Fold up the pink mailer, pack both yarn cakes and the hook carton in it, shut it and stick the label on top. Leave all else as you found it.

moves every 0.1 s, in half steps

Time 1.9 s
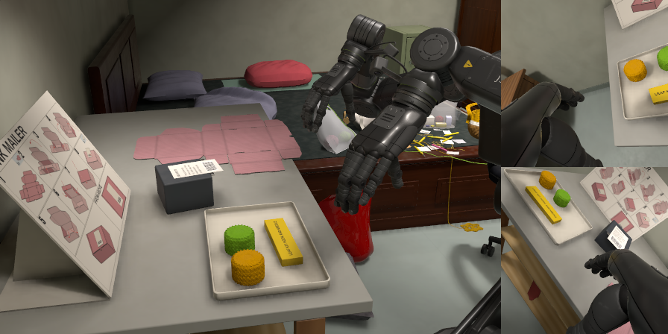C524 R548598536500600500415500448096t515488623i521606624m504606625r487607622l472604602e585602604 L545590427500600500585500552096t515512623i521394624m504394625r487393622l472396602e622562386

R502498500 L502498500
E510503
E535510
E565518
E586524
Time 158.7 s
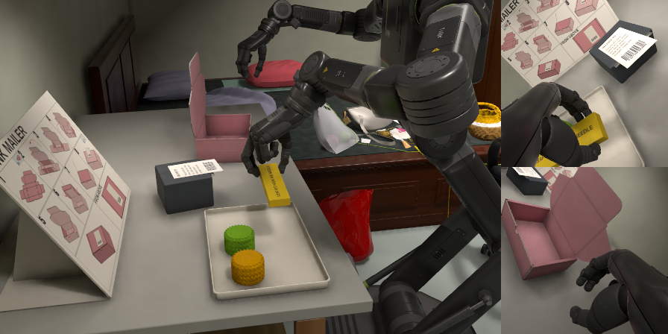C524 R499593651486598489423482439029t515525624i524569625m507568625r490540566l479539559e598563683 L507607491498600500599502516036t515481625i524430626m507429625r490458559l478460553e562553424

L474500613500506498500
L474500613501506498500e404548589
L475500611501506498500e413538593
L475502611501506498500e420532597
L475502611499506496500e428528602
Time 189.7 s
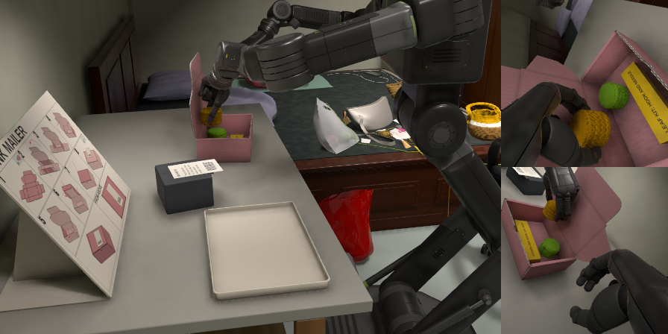C524 R499593651486598489423482439029t515525624i524569625m507568625r490540566l479539559e598562683 L470607587459591501505503400046t514485625i523423625m507425625r490459559l479459554e517552490

Lt501495499m499502500
hold
hold
L503498497
hold
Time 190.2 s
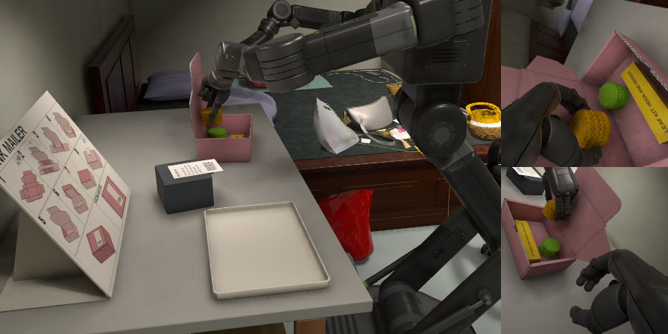C524 R499593652486598489423482439029t515525624i524569625m507568625r490540566l479539559e598562683 L471607587459591501505503400046t515485624i523423625m506425625r490459559l479459554e517552490

hold
hold
hold
L502534500
L502572500
L503596497
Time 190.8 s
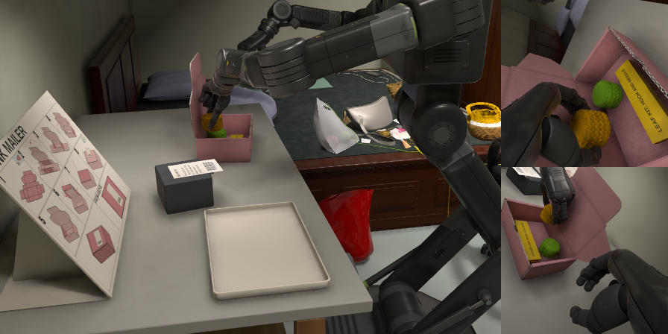C524 R499593652486598489423482439029t515525624i524569625m507568625r490540566l479539559e598562683 L471611587459591501505503400046t515485624i523423625m506425625r490459559l479459554e518556490

L501590498e513542520
L501566498
L501536498
L501520498
L504514499
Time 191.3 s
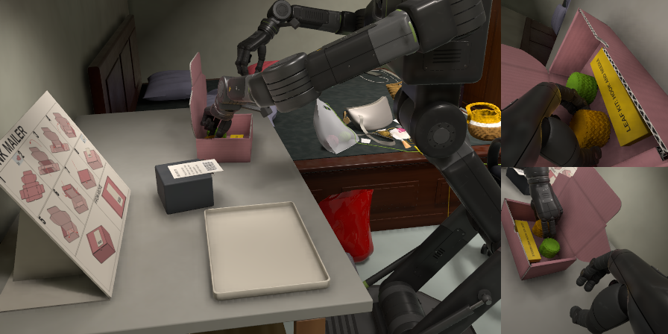C524 R499593652486598489423482439029t515525624i524569625m507568625r490540566l479539559e598563683 L471629586459591501505503400046t515485624i523423625m506425625r490459559l479459554e520563493

L502508500
hold
L501502498
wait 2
Lt500497500i500501500m500501500
Lt501500500i500501500m500501500
Lt500501500i500499500m500499500
Lt500502500i500498500m500498500
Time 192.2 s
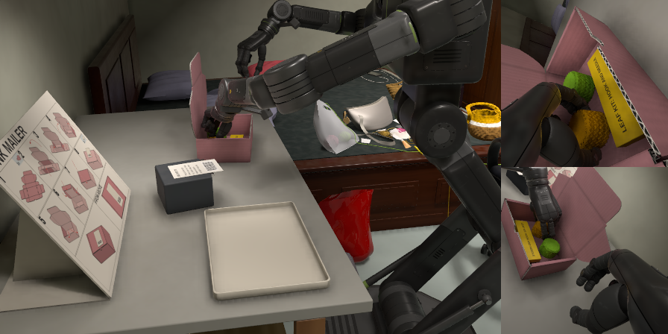C524 R499593652486598489423482439029t515525624i524569625m507568625r490540566l479539559e598563683 L471630587459591501505504400048t514486624i523423625m506425625r490459559l479459554e520564493

Lt500502500i500497500m500497500
Lt500503500i500497500m500497500
Lt501508500i500492500m500490500r500500502l500500502
Li500491500m500489500r500501504l500501504
Lr500501505
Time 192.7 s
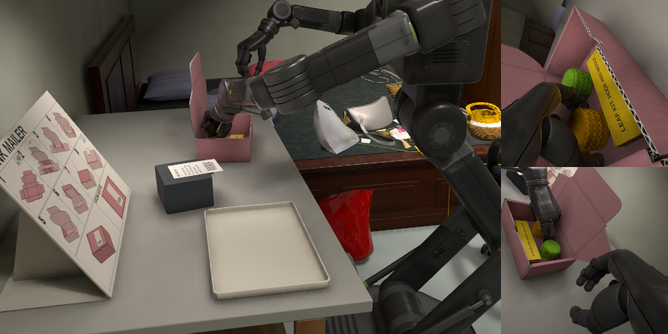C524 R499593651486598489423482439029t515525624i524569625m507568625r490540566l479539559e598563683 L471630586459591501505503400066t515494624i523412625m506413625r490459562l478460557e520564493

Lr500501503l501501503
Lm501499500r500500502l501501502
Lr500500502l500500501
Ll500500501
hold
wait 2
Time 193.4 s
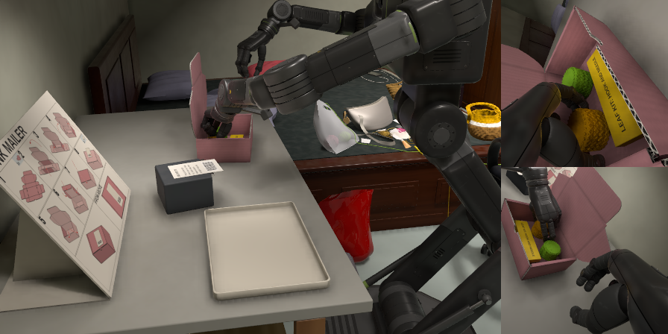C524 R499593652486598489423482439029t515525624i524569625m507568625r490540566l479539559e598563683 L471630586459591501505503400069t515495624i523411625m507411625r490460566l479461559e520564493

L506484499
L512462499
L516442498
L520434497
L520434497
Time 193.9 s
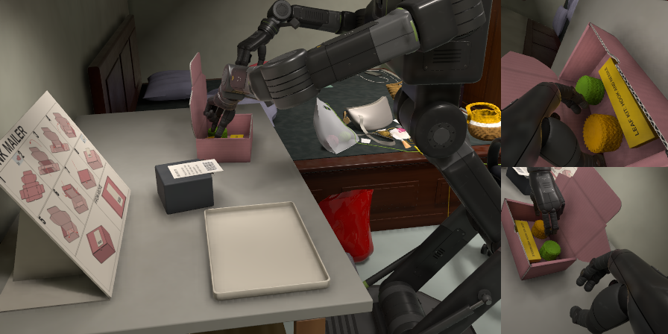C524 R499593652486598489423482439029t515525624i524569625m507568625r490540566l479539559e598563683 L473621586459591501505503400069t515495624i523411625m507411625r490460566l479461559e519560490

L518434498
L514436499
L514436499e488460493
L512448499e491466496
L506470499e495480497
